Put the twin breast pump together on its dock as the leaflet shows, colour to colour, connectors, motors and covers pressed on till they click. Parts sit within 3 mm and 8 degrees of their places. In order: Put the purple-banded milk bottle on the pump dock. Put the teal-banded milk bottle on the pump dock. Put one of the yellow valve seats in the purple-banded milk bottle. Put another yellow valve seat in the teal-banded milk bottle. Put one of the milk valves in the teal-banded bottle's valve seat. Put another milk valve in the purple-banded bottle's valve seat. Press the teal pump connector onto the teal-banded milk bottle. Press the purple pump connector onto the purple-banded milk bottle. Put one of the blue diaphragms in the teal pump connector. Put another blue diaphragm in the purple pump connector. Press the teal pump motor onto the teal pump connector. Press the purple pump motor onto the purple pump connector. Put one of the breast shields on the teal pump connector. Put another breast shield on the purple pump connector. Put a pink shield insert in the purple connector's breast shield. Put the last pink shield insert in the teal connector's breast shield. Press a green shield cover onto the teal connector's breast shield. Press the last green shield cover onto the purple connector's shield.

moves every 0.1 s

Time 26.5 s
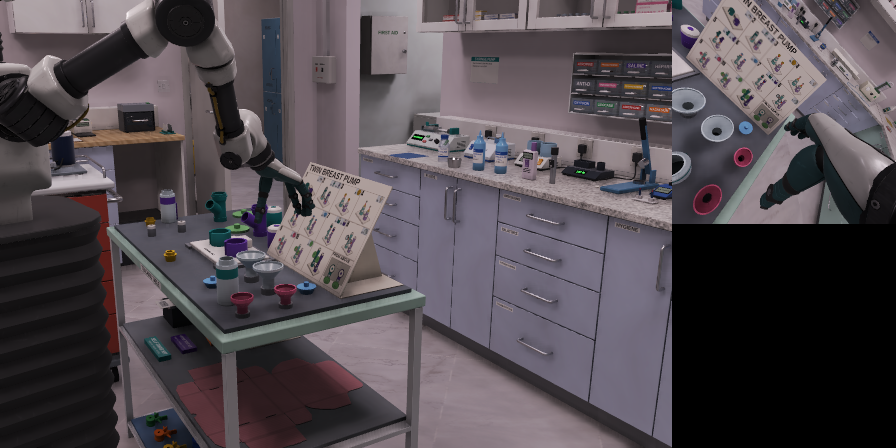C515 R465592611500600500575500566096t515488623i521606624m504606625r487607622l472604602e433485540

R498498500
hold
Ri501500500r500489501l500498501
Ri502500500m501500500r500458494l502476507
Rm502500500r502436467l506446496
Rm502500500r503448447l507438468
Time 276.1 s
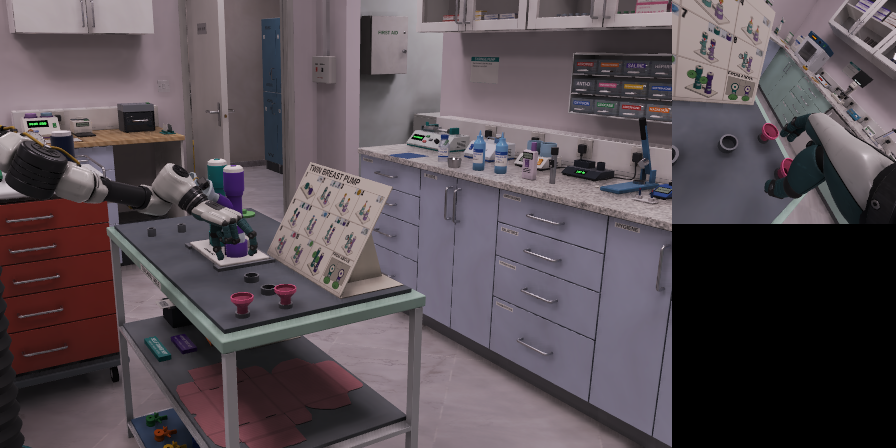C515 R439620626521597492592477469070t515504625i524590626m507590625r490540567l479539560e344561585

R515513460503511511500
R510513466504509510500
R506513472504508509500
R502513477504507507500
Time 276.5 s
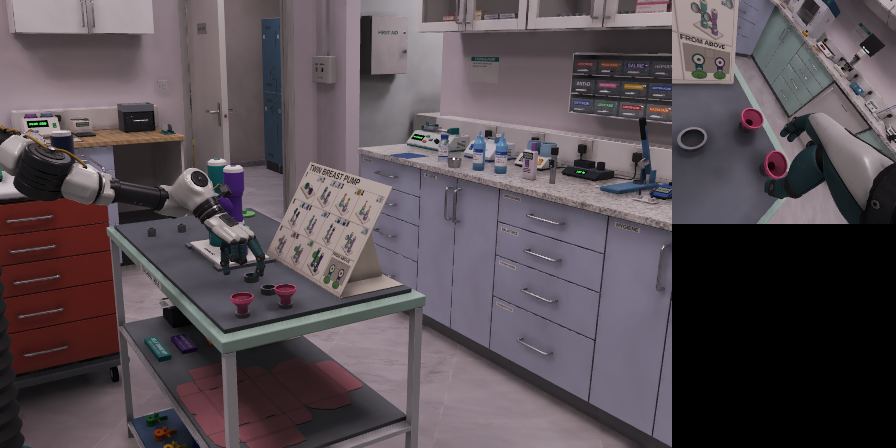C515 R443626611506600496589493455070t515504625i524590626m507590625r490540567l479539560e345563589

R500513483504505505500
R499512489503503503500
R498510495
R498505499500501500500
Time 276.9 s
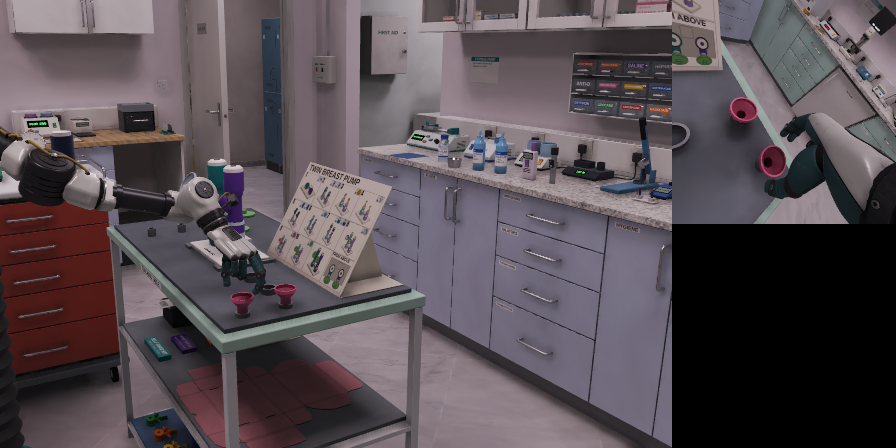C515 R444632606500600500587500451070t515504625i524590626m507590625r490540567l479539560e345567593

hold
hold
hold
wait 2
R497497501
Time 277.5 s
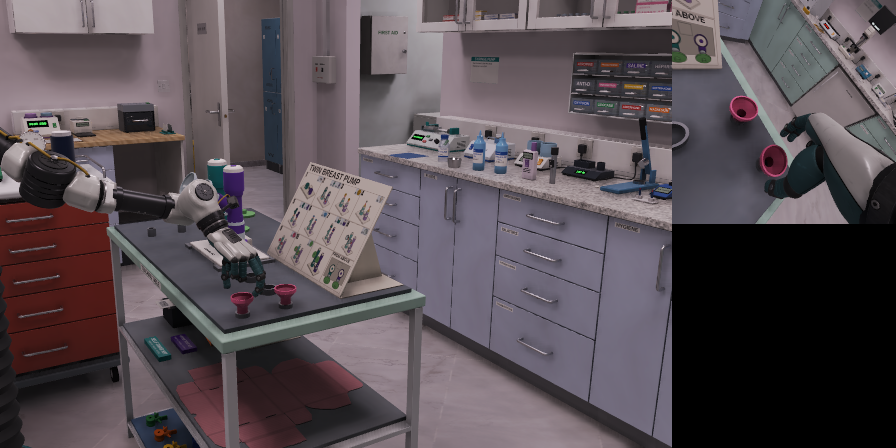C515 R444633606500600500587500450070t515504625i524590626m507590625r490540567l479539560e345568593

hold
R498497500
hold
hold
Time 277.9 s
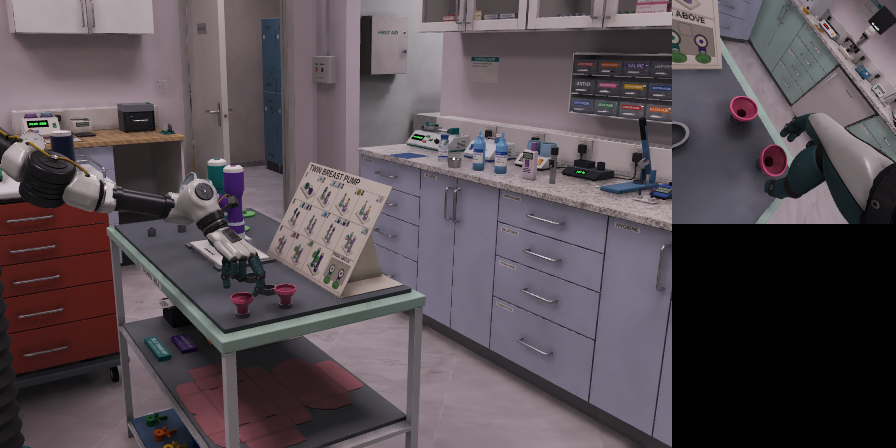C515 R444632606500600500587500450070t515504625i524590626m507590625r490540567l479539560e345567593

hold
R498505500t500504500i500496500m500495500
R497512500
R497512500t500504500i500496500m500495500
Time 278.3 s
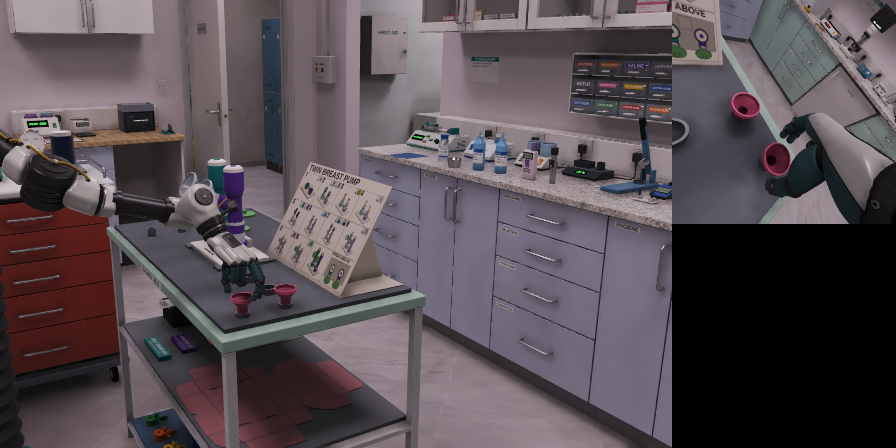C515 R443636606500600500587500450063t515507625i524586626m506585625r490540567l479539560e344570595

Rt500504500i500496500m500495500
R498500501t500504500i500496500m500495500
Ri500495500m500495500
Rt500504500i500495500m500495500
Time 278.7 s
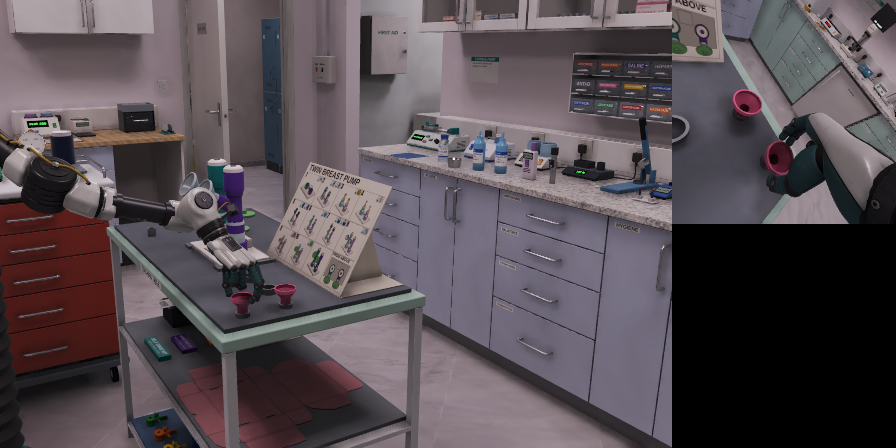C515 R443637606500600500587500450054t515511625i524581626m506580625r490540567l479539560e344571596

Rt500504500i500495500m500495500
Rt500504500i500495500m500495500
Rt500504500i500495500m500495500
Rt500499500i500495500m500500499
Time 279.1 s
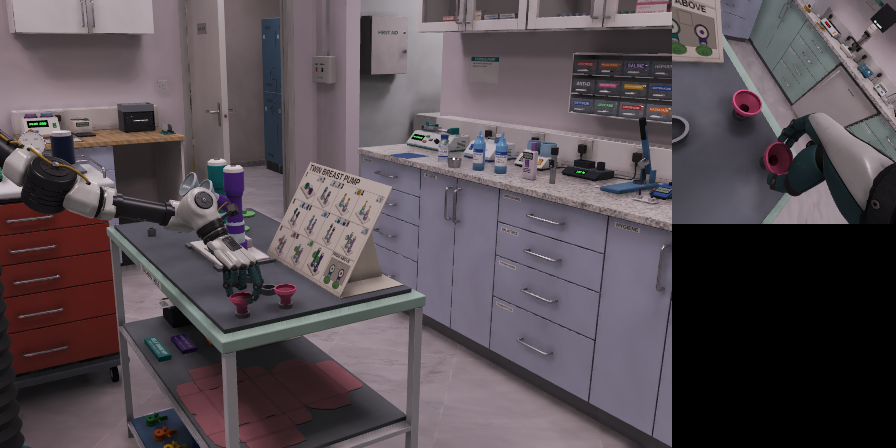C515 R443637606500600500587500450047t515513625i524576626m506576626r490540567l479539560e344571596

Rt499500500i500499500m500499500
R498497500t500505499i500498499m500497499r500500499l500500499
Rt500511499i499497499m500495499r500500497l501500497
Rt501513498i499495499m500494498
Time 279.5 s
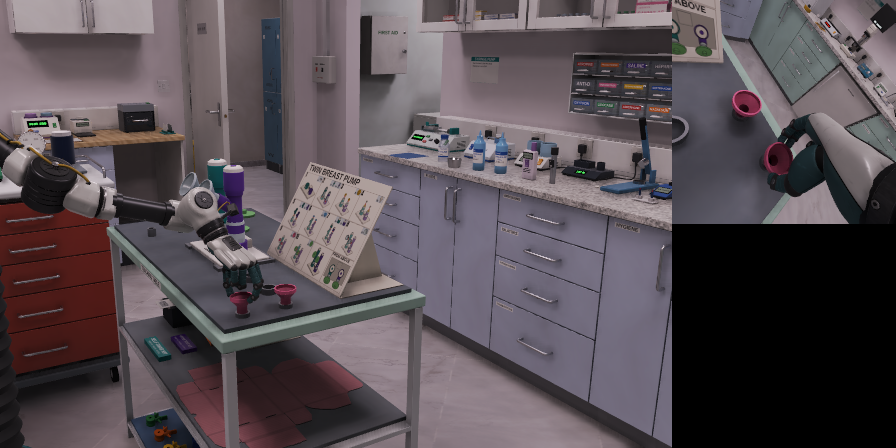C515 R443637606500600500587500450046t515514624i524575625m506576625r490540565l479539558e344571596

Rr500500497
Rt501512499i500494500m500493499r500500497l501500497
Rr500500497
R498495500r500500497
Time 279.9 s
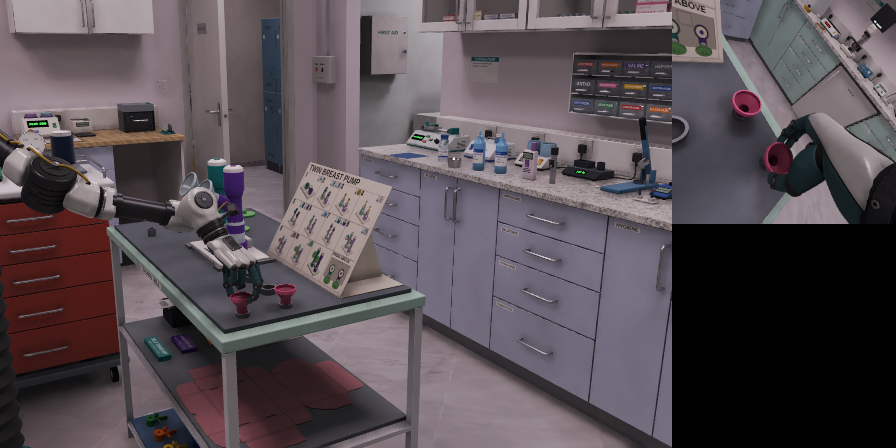C515 R443637606500600500587500450045t515514624i524575626m507575626r490540561l479539555e344571596

R498486501i499494499r500500497l500500498
R497475504499499499500
R493469515495495498500r500501497l500501498
R487470527492492496500
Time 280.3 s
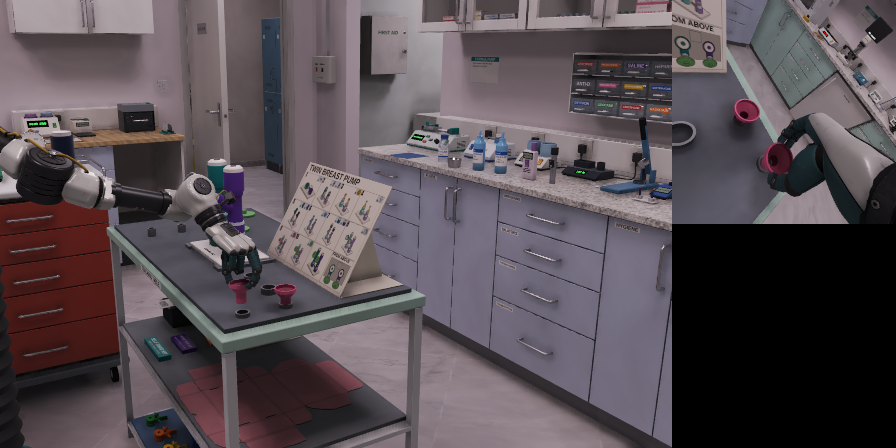C515 R442628610502600496589496454045t515514625i524574626m507575626r490540558l479540553e345565591

R479473539490489493500
R473475546489487491500t501513498r499501499l500501499
R468477549491486490500
R466479548494486489500
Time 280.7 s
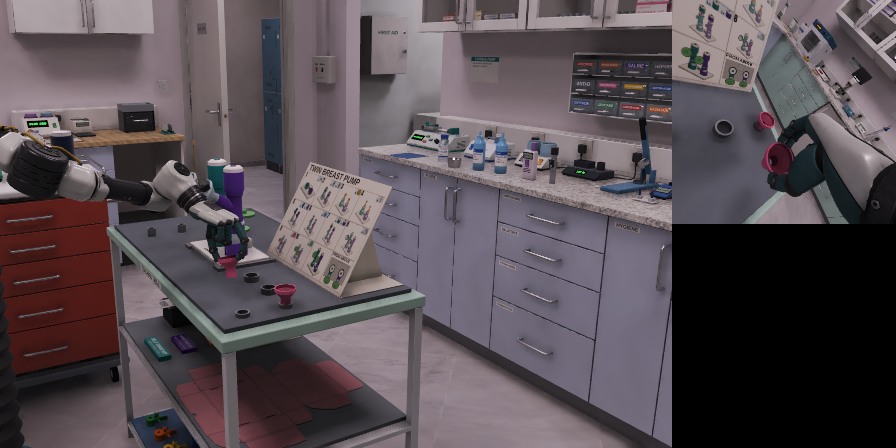C515 R432619627517597484594479472045t515514624i524574626m507575626r490541557l479541552e344561585

R465480547497486489500r500501499l500501499
R465481547499485488500
R466481546501485488500
R467480545503484488500
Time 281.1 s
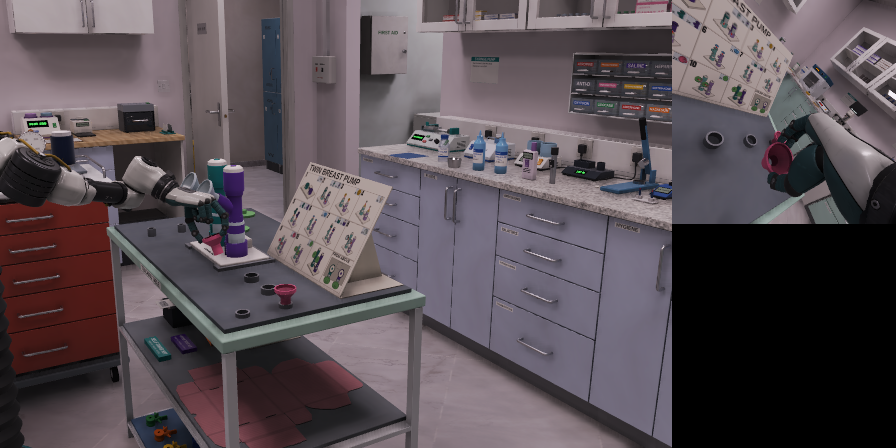C515 R419611646536592488592463492045t515514624i524574626m507575626r490542556l478542551e341564583

R469479542505485487500
R470479541507486486500
R471479539508488485500
R473478537508489485500
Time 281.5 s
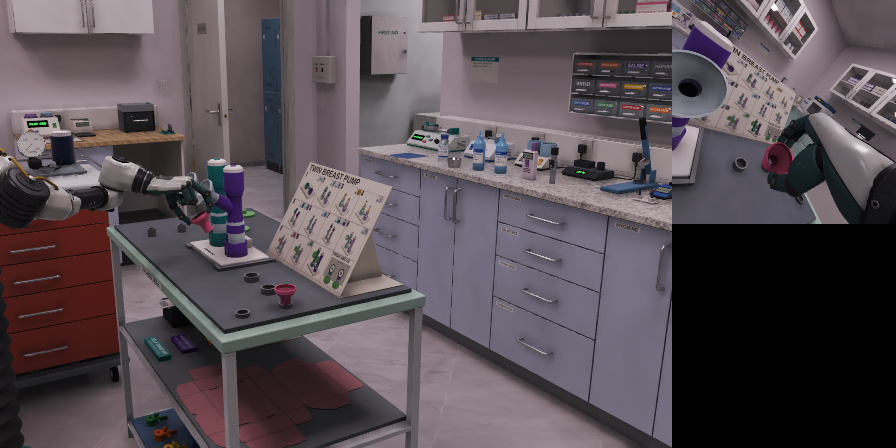C515 R408602663555583505583445504045t515514624i524574626m507575626r490542556l478542551e333576583

R473478537508491484500
R473478537508493483500
R472480539507495483500
R472482539505497484500
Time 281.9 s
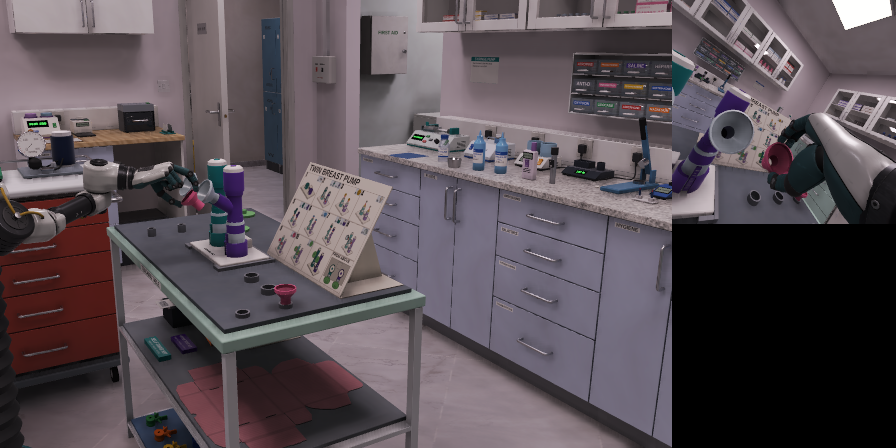C515 R398594678571568518568427504045t515514624i524574626m507575626r490542556l478542551e318594594

R475484537503498486500
R478486534502498488500
R484489529501498490500
R489493525501499493500
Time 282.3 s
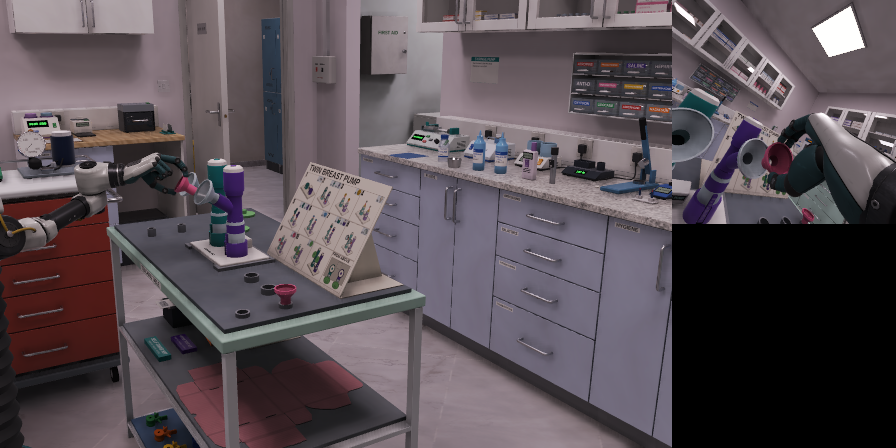C515 R390588691581555521556417504045t515514624i524574626m507575626r490542556l478542551e305606610

R495497519500499496500
R500501514500499498500
R502502507
hold
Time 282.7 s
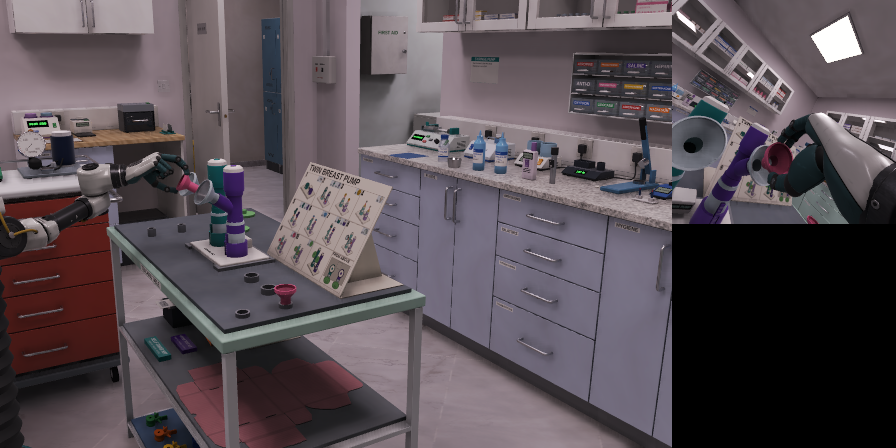C515 R390589696582553521553415504045t515514624i524574626m507575626r490542556l478542551e303607617

hold
hold
hold
Rt501512499m499493498r500501499
hold
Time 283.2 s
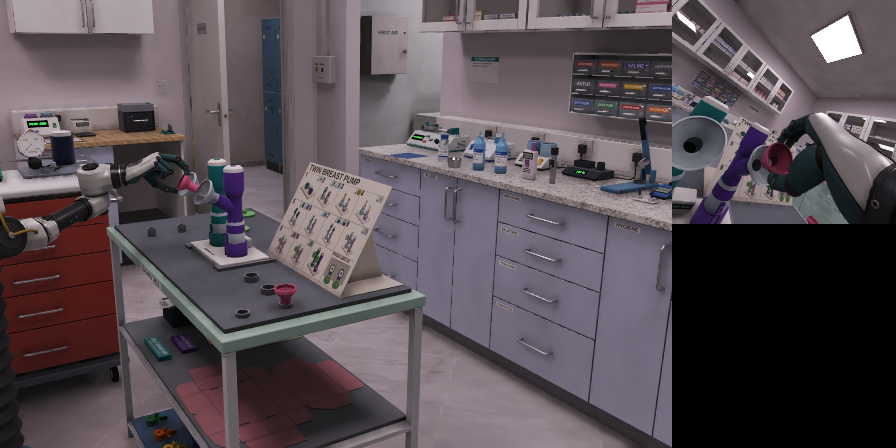C515 R390589696582553521553415504045t516514624i524574626m506575626r490542556l478542551e303607616

R500499501
hold
R500499500
hold
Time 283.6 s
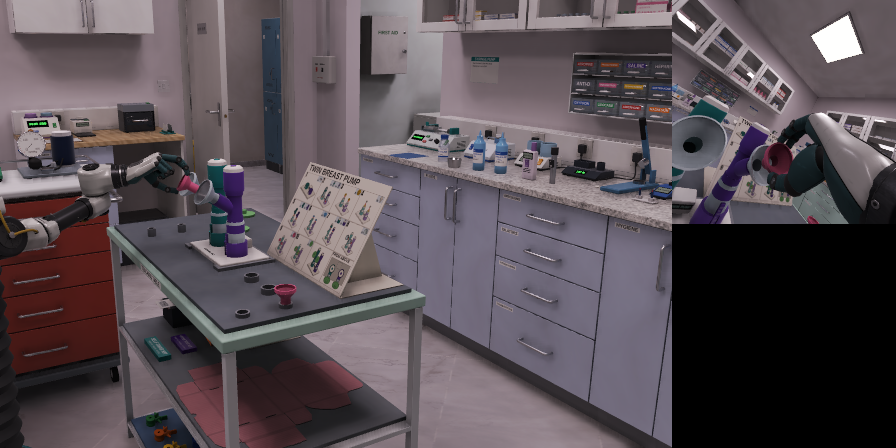C515 R391589696582553521553416504045t516514624i524574626m506575625r490543556l478542551e303607616

hold
hold
R511505504501500500500
R522511507
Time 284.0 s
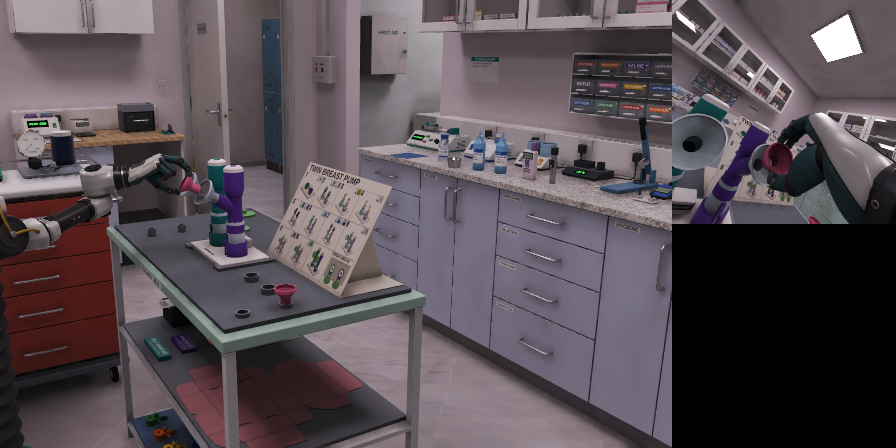C515 R393590696582553522553416503045t516514624i524574626m506575625r490543556l478542551e304607616

R523512507501500501500
R515507505
R507504503
R503501503
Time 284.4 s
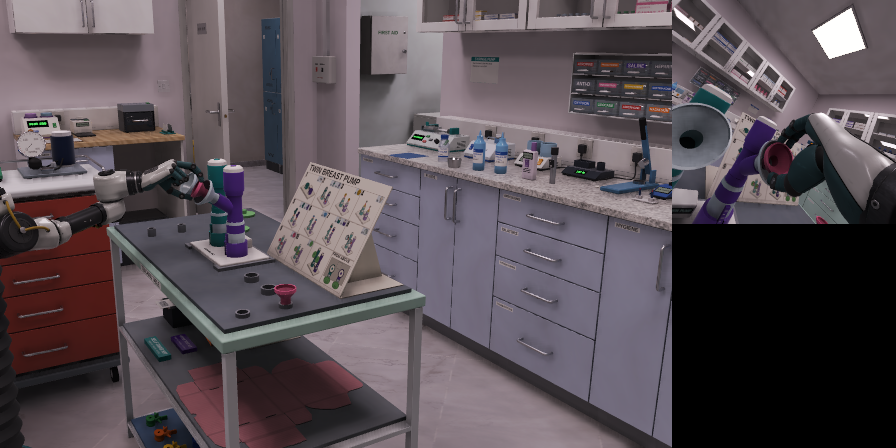C515 R400594698582553522554416503045t516514624i524574626m506575625r490543556l478542551e309606619

R501501503
R499499503
R499499502500498500500
R499498500501497501500
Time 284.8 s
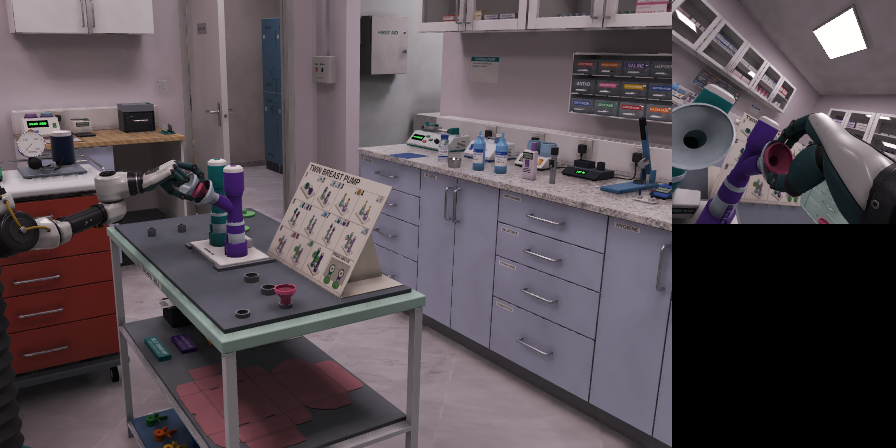C515 R400594699581554523554416504045t516514624i524574626m506575625r490543556l478542551e309605619

R501498496504493502500t499513499i500495499
R503498493507489504500
R505499492508486505500
R506500493507486504500
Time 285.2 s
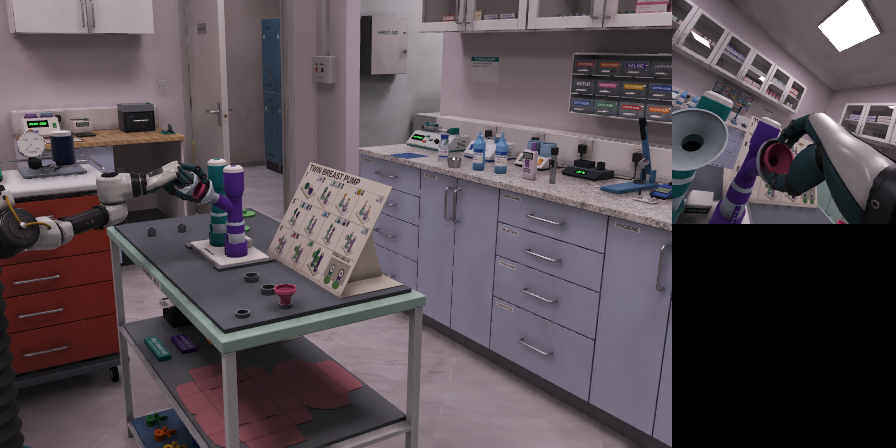C515 R402595697573555540558419505045t514514625i524574625m506575625r490543556l478542551e314602609

R505500496505491503500
R504501500
R501500502500500500500
Rt502513498
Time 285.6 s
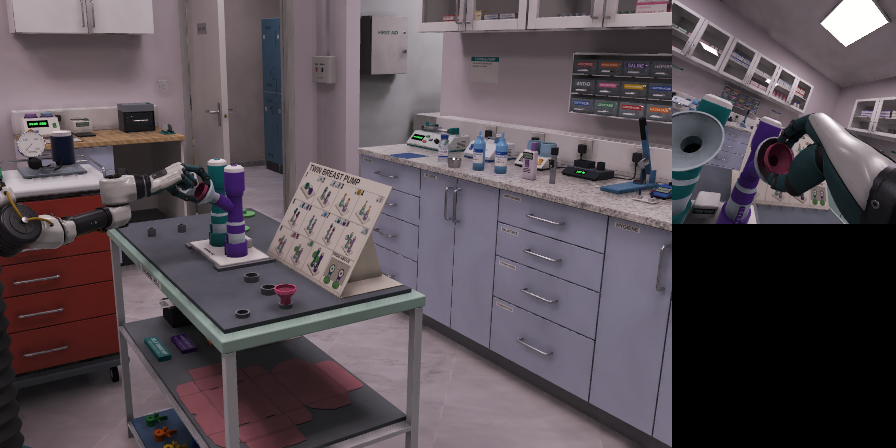C515 R403595697570555546559420506045t514514625i524574625m506575625r490543556l478542551e318598604

hold
hold
hold
Rt500506500i500497500m500496499
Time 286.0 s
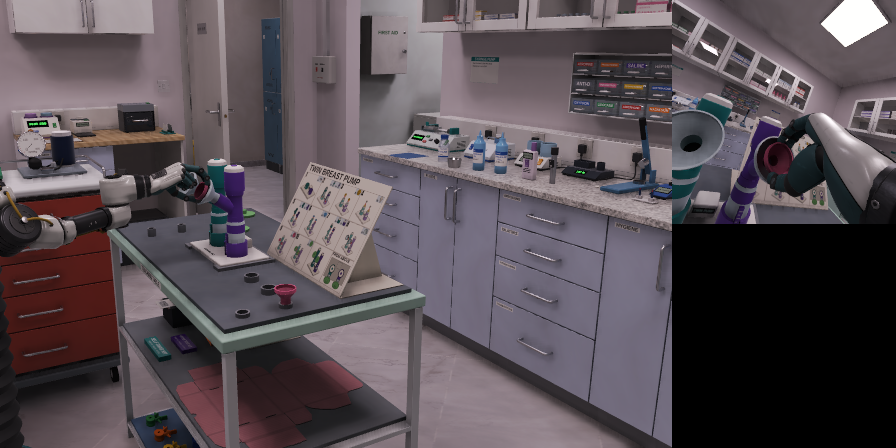C515 R403595697570555546559420506045t516514624i524574625m506575625r490543556l478542551e318598604

R499499501t499500500i500499500m500499500
R498498501t499498500i500502500m500502500
R497498500t500496500i500504500m500505500
R491498496t500495500i500509500m500508500r500499502l500499501
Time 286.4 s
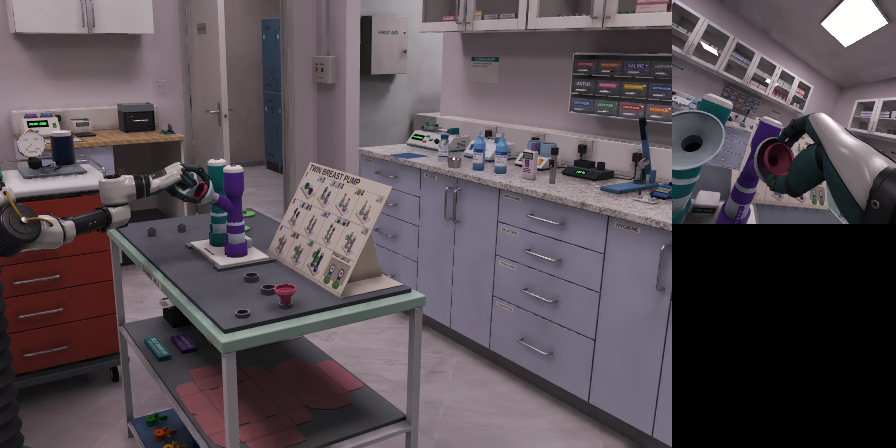C515 R402595697570555545559420506052t515511625i524577626m506578625r490543556l478542551e318598603

R485498492t500497500i500507500r500498506l501497503
R487498493t500501500r500498506l501498505
Rr500497504
Rr500500504l500500502
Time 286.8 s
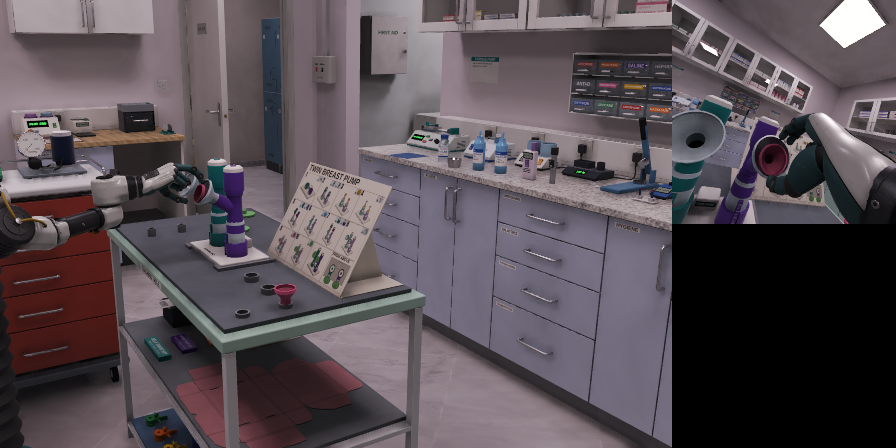C515 R398595694570555546559420506058t515510625i524583626m506583625r490540562l479539556e316598600

Rr500501503l500500502
Rr500501504
Rr500500502l500500502
Rt500506500i500494500m500494500l500500503
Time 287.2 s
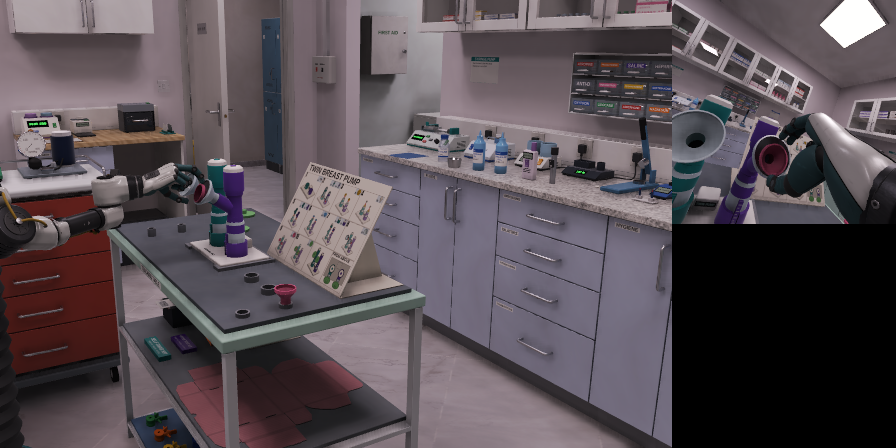C515 R399595694570555545559420506057t515511625i524583626m506583625r490540566l478539558e316598600

R498499500t500512500i500488500m500488500
Ri500488500m500488500
Rt499511500i500489500m500489500
R500499501t499503500m500495500
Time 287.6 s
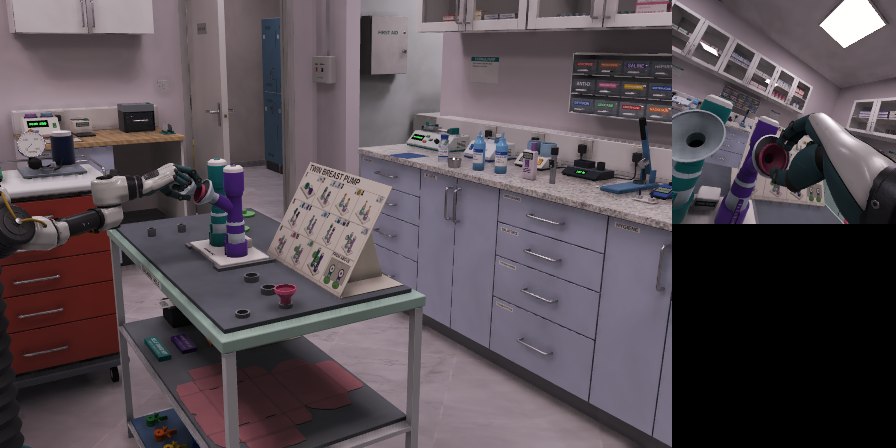C515 R398595694570555545559420506030t515524625i524569626m506569626r490540566l478539560e316598600

R501500502t500503500m500496500
R502501503t500502499i499498499m500498499
R504500504t501507499i499496499m500496499r500500499l501500499
R506499505t500502500i500501500m501500500r500500501l501500500
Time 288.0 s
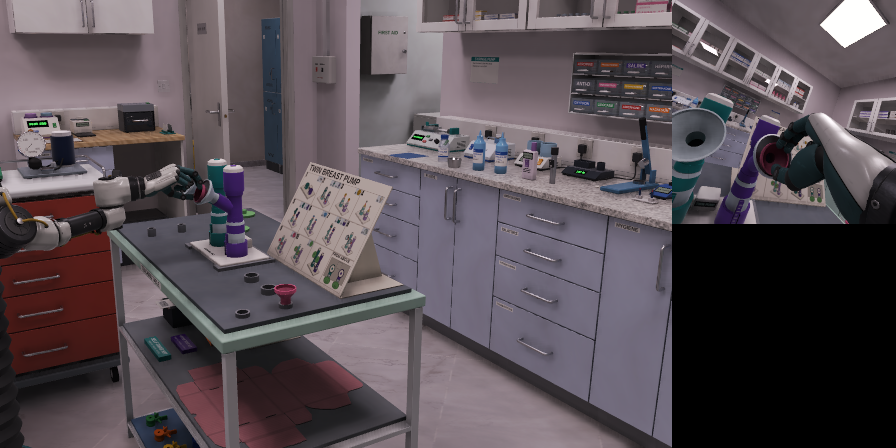C515 R400596695570555545559420506022t515528624i523565625m506565625r490540565l479539559e316598601

R507499506i500501500
R506501505r500500501
R505501505i500501500m500501500
R505501504
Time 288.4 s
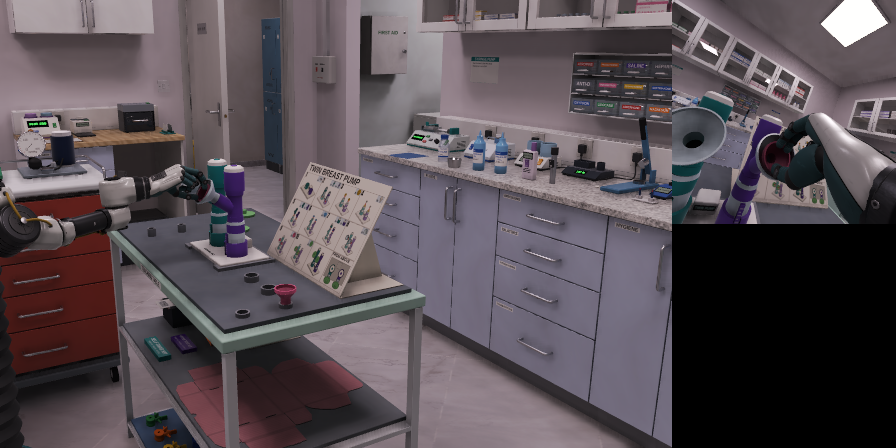C515 R403596697570555545559420506024t515527624i523567625m507566625r490540566l479539560e317599603

R504501504t500499500
R503501503
hold
R499498500
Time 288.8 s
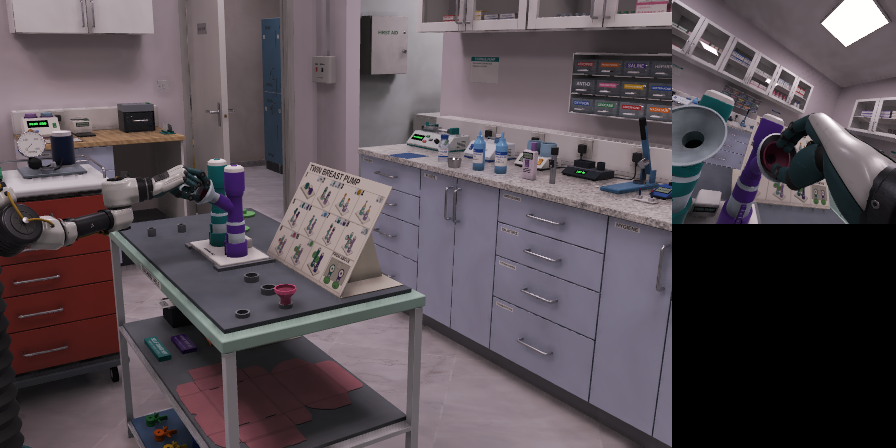C515 R404597698570555546559420506024t515527624i524567625m507567625r490540566l479539560e318599605

R493494497
R489491494
R490491495
hold
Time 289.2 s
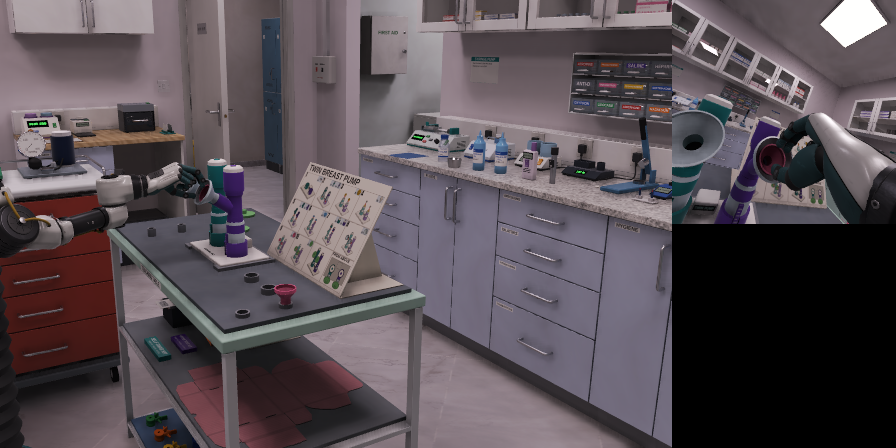C515 R401595696570555545559420506025t515527624i524567625m507567625r490540566l479539560e317598602

hold
hold
hold
R499499501
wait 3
R495495496500501501500t500488500i500512500m500512500
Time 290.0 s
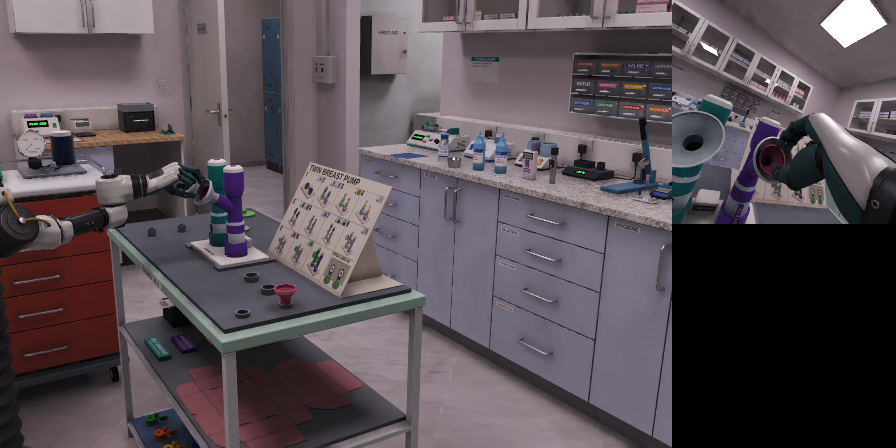C515 R401595696570555545559420506025t515527624i524567625m507567625r490540566l479539560e317598602

R493491491499502502500t500477500i500523500m500523500
R500494486498505504500
R510501484497508506500i500512500
R518509483495510509500
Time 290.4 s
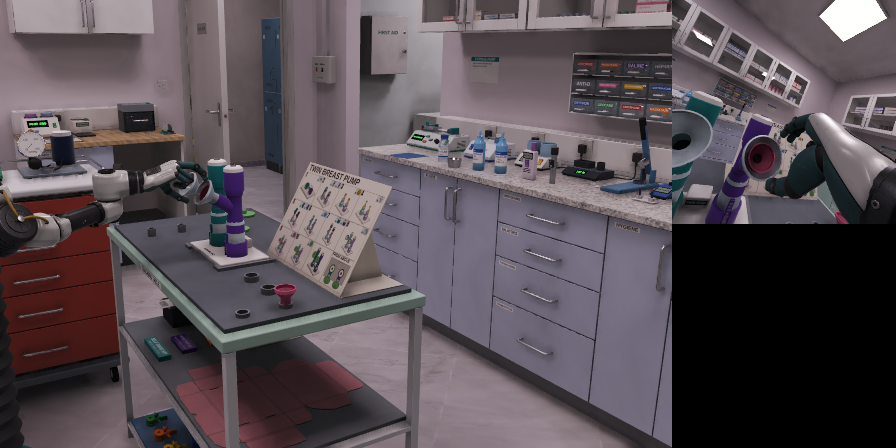C515 R401594690570560540564423504068t515505624i524589625m507589625r490540566l479539560e318597599

R521512483494511510500
R520514484493511511500
R517515485493510512500
R513515487494508511500
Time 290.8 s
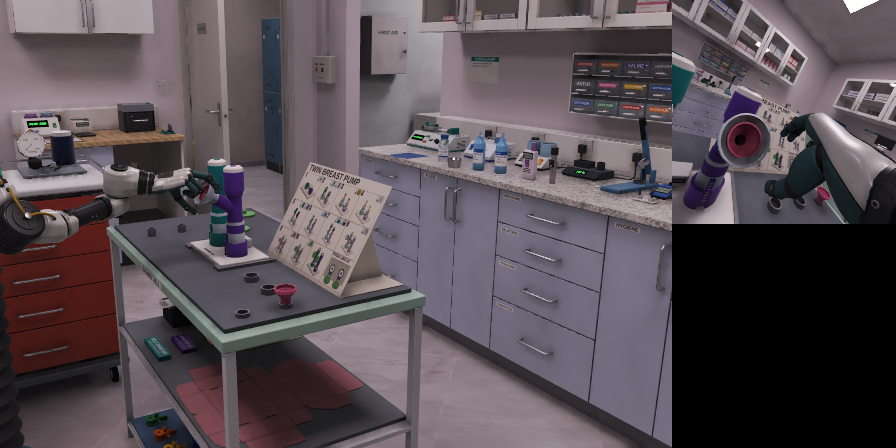C515 R409600683564573524575434500071t515504624i524590625m507590625r490540566l479539560e321596602

R511514489494506510500
R508512491495505509500
R506509493496504508500
R504508494496503507500
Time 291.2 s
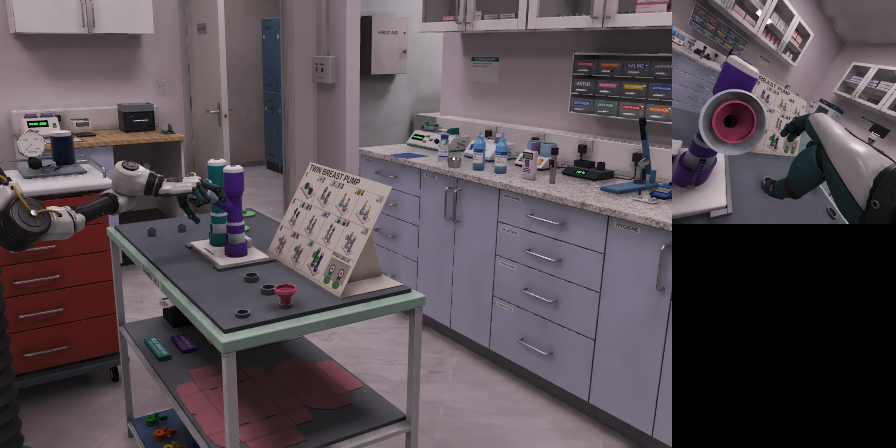C515 R413606678555582515583444498071t515504624i524590625m507590625r490540566l479539560e323595605

R503507495496502506500
R501504497
R500501499499501502500
hold
